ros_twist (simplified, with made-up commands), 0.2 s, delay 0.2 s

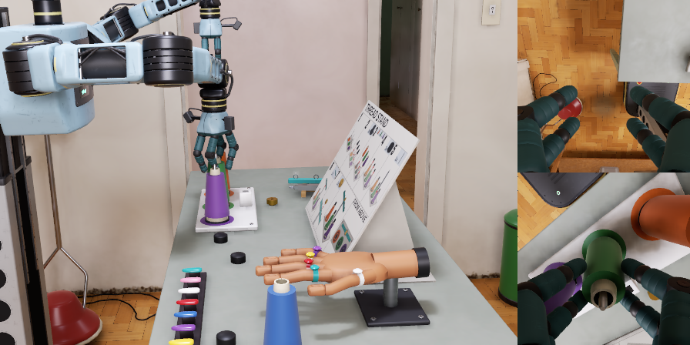R 415 -12 114, 0 -1 -100, 60 80 -1, 32, tips 19 -24 130, 19 24 130, -19 23 130, -19 -23 130. L 408 421 310, 0 0 -100, 0 -100 0, 50, tips 19 33 131, 19 -33 131, -19 -33 131, -19 33 131. Base. Camera 443 -1504 510, 5 96 -27, 100 -6 -3

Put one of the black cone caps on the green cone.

right_twist: {linear: {x: 0.015, y: -0.105, z: 0.164}, angular: {x: -0.05, y: -0.06, z: 0.08}}
right_gripper: {position: 0.049}
right_thumb: {thumb_x: 0.000, thumb_y: 0.000, thumb_z: 0.000}
right_index: {index_x: 0.000, index_y: 0.000, index_z: 0.000}
right_middle: {middle_x: 0.000, middle_y: 0.000, middle_z: 0.000}
right_ring: {ring_x: 0.000, ring_y: 0.000, ring_z: 0.000}
left_twist: {linear: {x: 0.000, y: 0.000, z: 0.000}, angular: {x: 0.00, y: 0.00, z: 0.00}}
left_gripper: {position: 0.050}
left_thumb: {thumb_x: 0.000, thumb_y: 0.000, thumb_z: 0.000}
left_index: {index_x: 0.000, index_y: 0.000, index_z: 0.000}
left_middle: {middle_x: 0.000, middle_y: 0.000, middle_z: 0.000}
left_ring: {ring_x: 0.000, ring_y: 0.000, ring_z: 0.000}
cmd_vel: {linear: {x: 0.000, y: 0.000}, angular: {z: 0.00}}
